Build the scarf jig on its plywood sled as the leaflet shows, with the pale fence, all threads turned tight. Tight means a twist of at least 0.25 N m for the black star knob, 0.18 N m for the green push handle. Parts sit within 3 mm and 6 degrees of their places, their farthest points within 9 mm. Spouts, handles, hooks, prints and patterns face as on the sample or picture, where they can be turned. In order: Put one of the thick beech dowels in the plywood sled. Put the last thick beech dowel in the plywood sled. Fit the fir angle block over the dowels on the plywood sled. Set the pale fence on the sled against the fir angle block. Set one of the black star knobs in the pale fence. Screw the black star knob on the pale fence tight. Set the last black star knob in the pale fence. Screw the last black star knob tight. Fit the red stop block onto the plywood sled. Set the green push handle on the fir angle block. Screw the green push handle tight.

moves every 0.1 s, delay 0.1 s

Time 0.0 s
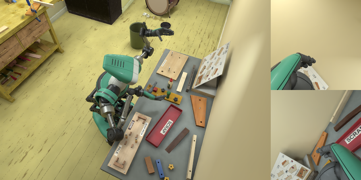C553 R556775458578502563556543429096t515488623i521606624m504606625r487607622l472604602e475815388 L572735563558498419421523443096t515512623i521394624m504394625r487393622l472396602e540821616

hold
R499498500 L499498500
R499493501e498494501 L498494501e500495500
R498487501e496489503 L497488502e500490499
R497481501499500499500e492483503 L496482502499500499500e498485499
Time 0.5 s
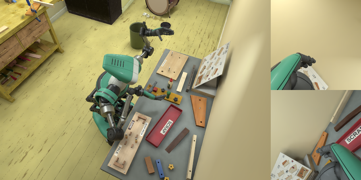C553 R556774458578502563556543429096t515488623i521606624m504606625r487607622l472604602e475814388 L572734563558498419421523443096t515512623i521394624m504394625r487393622l472396602e540820616

R497479501e490480504 L497480502e497482500
R499476501e490476504 L499476501e496478501
R499472501e491473505 L499472500e495473502
R499474500500500500500e491475505 L499474500e496475501
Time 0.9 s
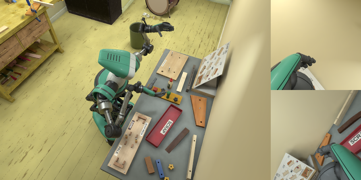C553 R555763459578502563557542429096t515488623i521606624m504606625r487607622l472604602e472805390 L570724564558496419421523443096t515512623i521394624m504394625r487393622l472396602e539812616

R500477500e490477504 L499478500e496479500
R501478500e490477504 L500478500e496480500
R500478500e490476504 L501477500e496479500
R499478500e491476504 L500477501e496479500
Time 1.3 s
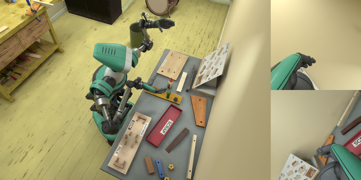C553 R555752459578502563557542429096t515488623i521606624m504606625r487607622l472604602e468795392 L570713564558496419421523443096t515512623i521394624m504394625r487393622l472396602e537802617

R500480500e491478504 L500480500e497481499
R501479500e492478504 L500480500e497481499
R500478500e492477504 L501478500e496479500
R500478499e493477504 L501477500e496478500
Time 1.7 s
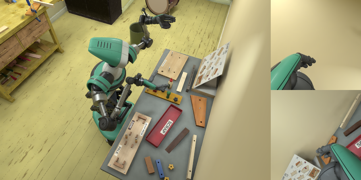C553 R555743459578502563557542429096t515488623i521606624m504606625r487607622l472604602e464785393 L570704564558496419421523443096t515512623i521394624m504394625r487393622l472396602e535793617

R500479499e493478504 L500479500e497480499
R500479500e494478504 L500479500e497480499
R501479500e495478504 L501479499e497479500
R501480500e495480504 L501480500e497480500
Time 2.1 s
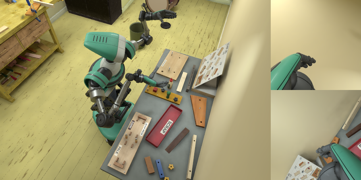C553 R554734459578502563557542429096t515488623i521606624m504606625r487607622l472604602e461775395 L570695564558496419421523443096t515512623i521394624m504394625r487393622l472396602e534784616

R500481500e495480504 L501480500e498481499
R500480500e495479503 L501480499e498480499
R500482499e495481503 L501482499e498482498
R501482499e496481503 L501482500e498482498
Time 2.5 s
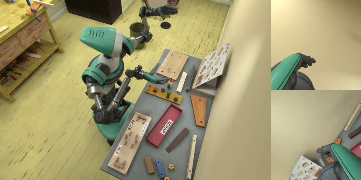C553 R555726459578502563557542429096t515488623i521606624m504606625r487607622l472604602e459767396 L571687564558497419421523443096t515512623i521394624m504394625r487393622l472396602e533776616

R501482500e496481503 L500482500e499482498
R500483500501500501500e497482503 L500482500e499482498
R500482500e497483503 L501482499e499482498
R501482499e497482503 L501482499e500482497
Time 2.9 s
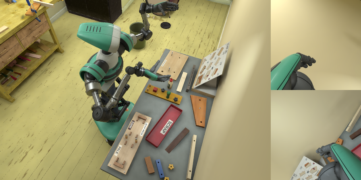C553 R555720459578502563556542429096t515488623i521606624m504606625r487607622l472604602e457759398 L571680564558497419421523443096t515512623i521394624m504394625r487393622l472396602e532769616

R501484499e497483503 L501484500501500501500e501484495
R501488499e495485503 L501488500e502489492
R500492500 L501492499e503493492
R500498500 Le503499495
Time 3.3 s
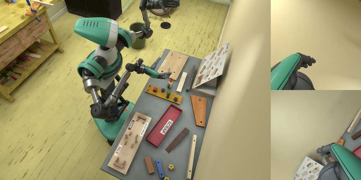C553 R556713459578502563556543429096t515488623i521606624m504606625r487607622l472604602e456752399 L571673563558498418421523443096t515512623i521394624m504394625r487393622l472396602e533762614

L501500499
hold
R500498500
hold
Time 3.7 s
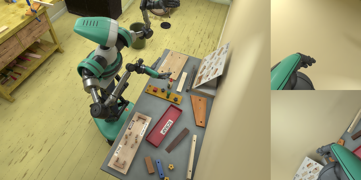C553 R556713458578502563556543429096t515488623i521606624m504606625r487607622l472604602e456751399 L572674563558498419421523443096t515512623i521394624m504394625r487393622l472396602e533762612

hold
Lr500503501
Li501500500m501500500r500525500l501510505
Li502500500m502500500r501555484l504540505
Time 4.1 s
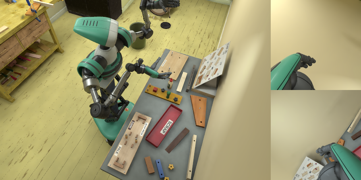C553 R556713459578502563556543429096t515488623i521606624m504606625r487607622l472604602e456751399 L572673563558498419421523443096t515512623i521394624m504394625r487396622l472396602e533762612

Li502500500r502558458l507562483
Lr502536448l506551456
Lr501511463l503523457
Lr501501484l500502475
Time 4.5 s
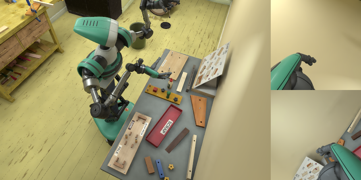C553 R556713459578502563556543429096t515488623i521606624m504606625r487607622l472604602e456751399 L572673563558498419421523443096t515512623i523394624m506394625r489459575l479462575e533762612

Ll500499494
R499499498499501501500 L501501499t500497501i500506501m500503500l500499496
R495499491495503502500 L502508495503502499500t500491501i500512501m500509500
R490500484490506504500 L504517488506506497500t500489501i501514501m500512500
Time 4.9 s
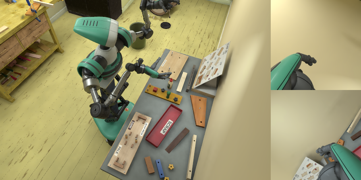C553 R555713458578504562555543428096t515488623i521606624m504606625r487607622l472604602e456751399 L572674563558498418421523443096t515511624i523399625m506396625r490460566l478461561e533762612

R487499479486507505500 L507528481510509496500t500488500i501512500m500512500
R486499477485508506500 L509534477512511495500t500489500i500511500m500512500
R485500476485508506500 L510538474514512494500t500488500i500511500m500512500
R485500477484509506500 L510539474514512494500t500486500i500511500m500512500
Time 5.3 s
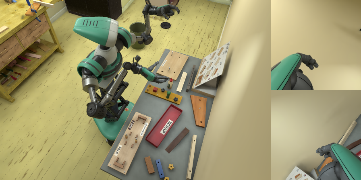C553 R550714448583521551544531416096t515488623i521606624m504606625r487607622l472604602e451746397 L574686554546507412416536459067t515495624i524415626m506412625r490460566l478461560e533774605

R486500477484509506500 L510539474514512494500t500488500i500512500m500512500
R486500477485509506500 L509538474514513494500t500490500i500512500m500512500
R486500477485508506500 L509538473514513494500t500491500i500506500m501512500
R486501477484508506500 L509539473514513494500t500491500i500505500m501505500
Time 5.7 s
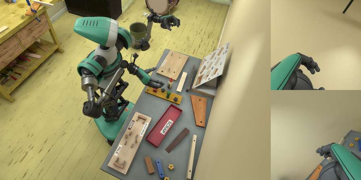C553 R544715438586538534531514406096t515488623i521606624m504606625r487607622l472604602e446741396 L578704543531522408415549483037t515481624i524430626m506427625r490460566l478461560e528787599

R486501476484509506500 L508539474514512494500t500497500m500504500
R486500477485509506500 L506538475514512494500t500496500m500502500
R486501477485509506500 L503538476514512495500t500496499i500503499m500504499r500500499
R486501478484508506500 L501538477514512495500t501487497i499507498m500507498r500500497l501500498
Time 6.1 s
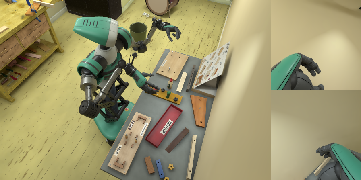C553 R538715427585550513519494402096t515488623i521606624m504606625r487607622l472604602e442738395 L580721532517539409418557509026t515474624i524433626m506433625r490460566l478461560e522793597

R487502477484509506500 L499539478514513494500t500498500i500501500m500501500r499500500l501500500
R487501477485509506500 L497538478514513494500t500503501i500497501m500498501r500500501
R487502477485509506500 L495538479514512494500l500500501
R487502478485508506500 L492538481514512494500i500498500
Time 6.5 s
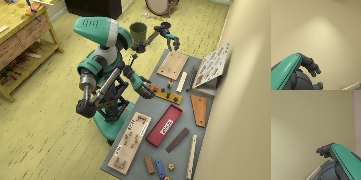C553 R532716416581558490508473404096t515488623i521606624m504606625r487607622l472604602e438737394 L579738523505555417427559535022t515471624i524435625m507435625r490460566l479461559e519795598

R486502477484508506500 L489538482514512494500
R487502477484509506500 L487537483514512494500
R487502477485509506500 L485538483514513494500
R488502478485509506500 L484538484514513494500
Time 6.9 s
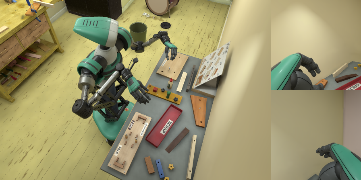C553 R527718406573560467500452412096t515488623i521606624m504606625r487607622l472604602e433737394 L574754516497571430441555559024t515473624i524434625m507434625r490460566l479461560e517795599

R489502481487507505500 L481537485514512494500
R491502486490505504500 L478537487514512494500
R495501492495503502500 L476537487514512495500
L475538488514512495500
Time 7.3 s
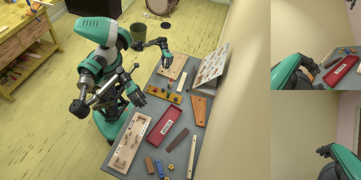C553 R522718398565557451496437422096t515488623i521606624m504606625r487607622l472604602e428737394 L566771510492584447458546578024t515473624i524434625m507434625r490460566l479461560e516795602

L474538489514513494500
R501500501500500500500 L472538489513513494500
L472538489513512494500
L471538489514512494500e501500498
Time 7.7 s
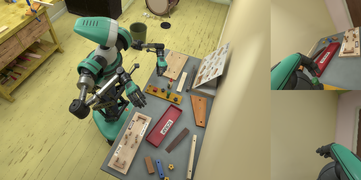C553 R522718398565557450495437422096t515488623i521606624m504606625r487607622l472604602e428737394 L554788506491594466477531592024t515473624i524434625m507434625r490460566l479461560e515794604

L472538489514512494500
L472538488514512494500
L473538489514513494500
L475536490512512495500
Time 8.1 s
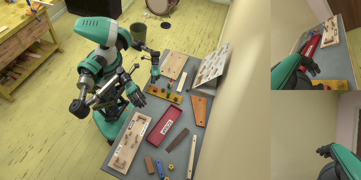C553 R522718398565557450495437422096t515488623i521606624m504606625r487607622l472604602e428737394 L542804502496599487496512599024t515473624i524434625m507434625r490460566l479461560e516794603

L484532493509508496500
L492526497506505498500
L498514499
L500504500
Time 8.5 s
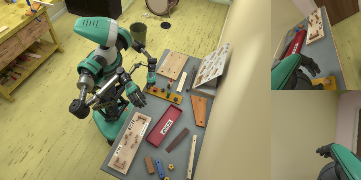C553 R522718398565557450495437422096t515488623i521606624m504606625r487607622l472604602e428737394 L537817500500600500508500600024t515473624i524434625m507434625r490460566l479461560e517795599

hold
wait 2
L499501500
L498506500
L497512500
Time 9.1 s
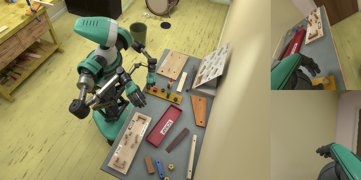C553 R522718398565557450495437422096t515488623i521606624m504606625r487607622l472604602e428737394 L537817500499600500508500600024t515473624i524434625m507434625r490460566l479461560e517795599

L497516500
L499517500
L500516500
L500514500
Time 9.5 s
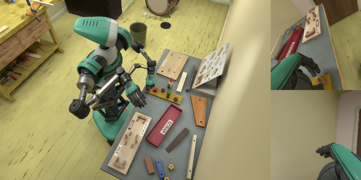C553 R522718398565557450495437422096t515488623i521606624m504606625r487607622l472604602e428737394 L536824500499600500508500600024t515473624i524434625m507434625r490460566l479461560e515796601

L500509500
hold
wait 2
Lt500494500i500505500m500505500
L500500500500499501500
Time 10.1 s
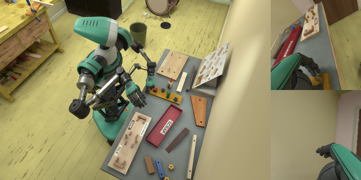C553 R522718398565557450495437422096t515488623i521606624m504606625r487607622l472604602e428737394 L536828500499600500508500600024t515473624i524434625m507434625r490460566l479461560e514797601

Li500505500m500506500
Lt500495500i500505500m500506500
L500499500i500505500m500506500
Lt500496500i500505500m500506500
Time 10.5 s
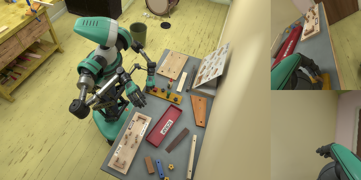C553 R522718398565557450495437422096t515488623i521606624m504606625r487607622l472604602e428737394 L536828500498600500507500600011t515466624i524440625m507441626r490460566l479461560e514797601

Lt499499500i500505500m500501500
Lt499500500i500505500
Lt500498499m500502499
Lt501493498i499501499m499505498r500500499
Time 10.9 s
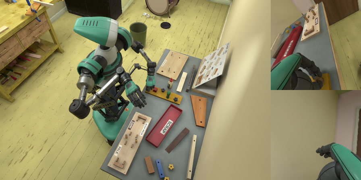C553 R522718398565557450495437422096t515488623i521606624m504606625r487607622l472604602e428737394 L536827500498600500507500600006t515465625i524445626m507444626r490460566l479461560e514797601

Lt501488496i499502498m499507497r500500497l500500497
Lt501489497m500505498l501500497
Lm500505498r500500497
L500500500i499504499r500500497l501499497
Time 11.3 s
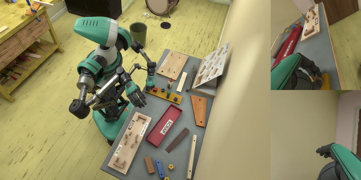C553 R522718398565557450495437422096t515488623i521606624m504606625r487607622l472604602e428737394 L536827500498600500507500600004t515464624i524445625m506445626r490460564l479461557e514797601

L500498500
L499490500i499505498r500500497l500500498
L500480502499499499500r500500497l500500498
L507475508497496496500l500500498e499494509
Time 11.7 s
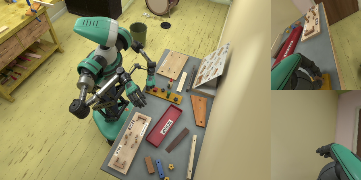C553 R522718398565557450495437422096t515488623i521606624m504606625r487607622l472604602e428737394 L536826500498600500507500600003t516463624i524445625m506445626r490460560l479460554e514797601

L517476516496493492500i498507498r500499498l500499498e494490519
L527484526495492491500e490484529
L535493533495492491500t501491497i498509497m500500501r499499498l500499499e486480534
L539498535494492490500t501490497i498510496m500499501r499499499l500499499e482480533
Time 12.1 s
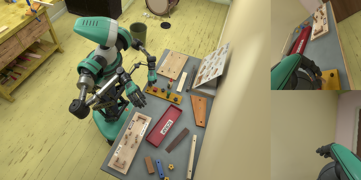C553 R522718398565557450495437422096t515488623i521606624m504606625r487607622l472604602e428737394 L541817504506600495500505600001t515462624i524443626m506449624r491459558l479460552e512792608

R500499500 L540498535494492490500e479482528
L539499535495492490500t502491497r500499499e478486522
L539499535495492491500t502491497r500499499e479491516
L540500535497492496500r500499499
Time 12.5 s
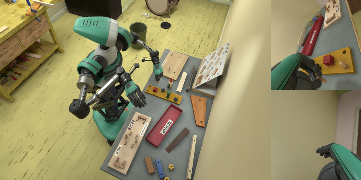C553 R522718398565557450495437422096t515488623i521606624m504606625r487607622l472604602e428737394 L559816520523597488488515598000t515461624i525444626m506449625r490458557l478459551e504785620

L541499535500492502500
L543499534502491507500t502492498i497509497
L543500534502491510500t502494498i497508497m500499500
L543501534502491510500t502492497i497509496
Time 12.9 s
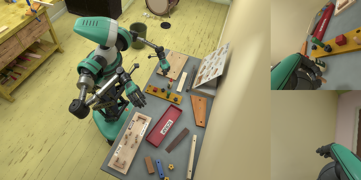C553 R522718398565557450495437422096t515488623i521606624m504606625r487607622l472604602e428737394 L576816535523597489476516596000t515461624i525444626m506449625r490458556l478458551e503781623

L542501534503492510500t502491497i497510496
L541502533503492511500t503490497r500499500
L538503531502492510500i497509497
L525511520502493507500
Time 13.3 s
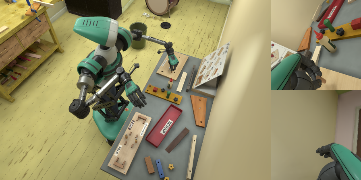C553 R522718398565557450495437422096t515488623i521606624m504606625r487607622l472604602e428737394 L594817550508599494463509593000t515461624i524443626m506449624r490457556l478458551e513777621

L511518509501496504500
L502514502501498502500
L500505500t502495498i499508497m501498501
hold
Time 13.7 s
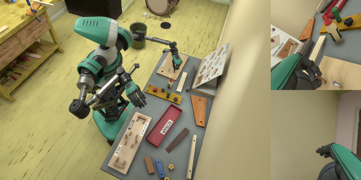C553 R522718398565557450496437422096t515488623i521606624m504606625r487607622l472604602e428737394 L600822556501600496456504590000t515461624i524442626m506449624r490457556l478458551e517778618

Li498509497
L500500500499500500500i497510496
L502499501497500503500
L504499502495500505500i498508497
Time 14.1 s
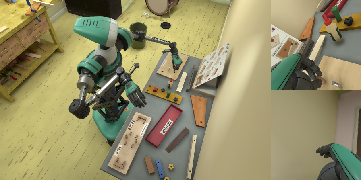C553 R522718398565557450495437422096t515488623i521606624m504606625r487607622l472604602e428737394 L600823556501600496456504590001t515461624i525443626m506448624r490457556l478458551e517778618

L503500502496500504500
hold
L500501500
L500503500
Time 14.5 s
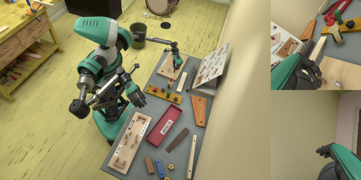C553 R522718398565557450496437422096t515488623i521606624m504606625r487607622l472604602e428737394 L601823556496599491456506590001t515462624i524443626m506449624r490457556l478458551e519779616

L500504500
L500504500
hold
L499502500
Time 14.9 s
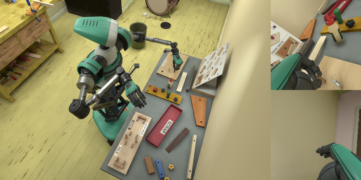C553 R522718398565557450495437422096t515488623i521606624m504606625r487607622l472604602e428737394 L601824556496600491456506590001t516462624i524443626m506449624r490457556l478458551e519779616

Lt502492498i498510497
Lt502491497
L500502500t502489497i497513495m500499501
L500505500t502489496
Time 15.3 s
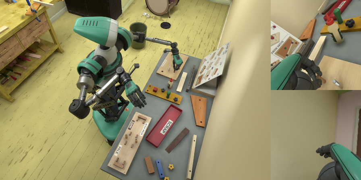C553 R522718398565557450495437422096t515488623i521606624m504606625r487607622l472604602e428737394 L601824556496600491456507590000t516461624i525443626m506449624r490457556l478458551e518779616

L500507500t502489496i496514494
Li496513495m500500501
L499505500i496512495
Lt503488496m500499501
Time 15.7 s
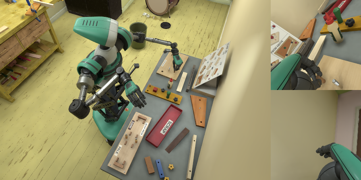C553 R522718398565557450495437422096t515488623i521606624m504606625r487607622l472604602e428737394 L601825556496600491456507590000t515461624i525444626m506449624r490457556l478458551e518780615

hold
hold
L500506501
L500508501
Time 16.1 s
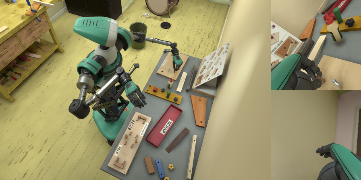C553 R522718398565557450495437422096t515488623i521606624m504606625r487607622l472604602e428737394 L601825556496600491456507590000t515461624i524444626m506449624r490457556l478458551e518780615

L499510500
L499510500
hold
hold
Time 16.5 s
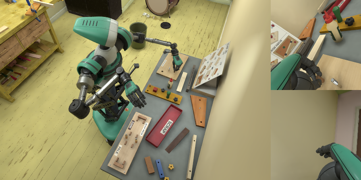C553 R522718398565557450495437422096t515488623i521606624m504606625r487607622l472604602e428737394 L601826556497600491456507590000t515461624i524444626m506449624r490457556l478458551e518781615

hold
L499502500500500500500t502494498i498506498m500499500
L499500500t501500500i500501500m500501500
L500499500t500501500i500499500m500499500
Lt500502500i500499500m500498500
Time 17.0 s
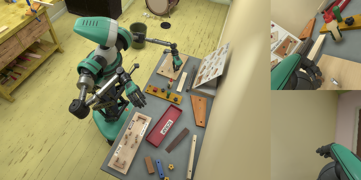C553 R522718398565557450495437422096t515488623i521606624m504606625r487607622l472604602e428737394 L601827556497600491456507589001t515462624i524443626m506449624r490457556l478458551e518781615

Lt500502500i500498499m500497500
L499499500t500503500i500498500m500496501
L499495500t500508500i500492499m500486501r500502503l500500502
L500490500i500491499m501482501r500501503l500501503
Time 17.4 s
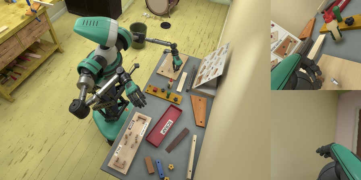C553 R522718398565557450495437422096t515488623i521606624m504606625r487607622l472604602e428737394 L601827556496600491456507590006t515464624i525440626m505448624r490457556l478458551e518781615

L500484500t500506500i499493499m501483500r500502506l501503504
L500481500i499498500m501496500r500500504l501502505
L499477500500502497500i499501501m500502501r500500502l500500503
L497475499500505495500m500504501r500500502l500500503
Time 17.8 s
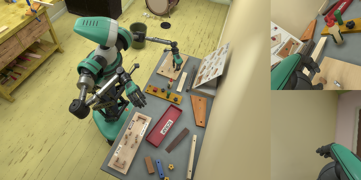C553 R522718398565557450495437422096t515488623i521606624m504606625r487607622l472604602e428737394 L601822556497599491456507589026t515472624i524432625m506430624r490459561l479461555e518779616

L485478490501508492500r500500502
L472485480501510489500i500501500
L462494474501511488500r500500502l500500501
L457500471501511489500
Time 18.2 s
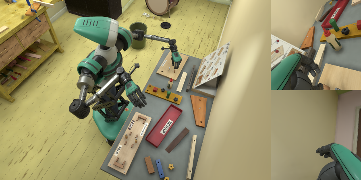C553 R522718398565557450495437422096t515488623i521606624m504606625r487607622l472604602e428737394 L597813553505600492464510593024t515472624i524433626m506433625r490459564l479461559e515776620

L456502469501511489500r500501501
L456503469501512489500r500501501
L456503470501512493500
L457502470502512497500
